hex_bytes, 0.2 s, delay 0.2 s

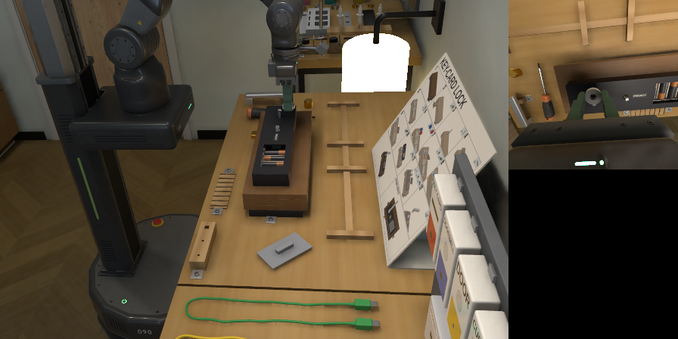R 42 584 1151, 0 100 0, -13 0 -99, 30. Camera 721, -4 56 83, 100 8 0

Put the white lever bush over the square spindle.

7E78017FC800800800C39
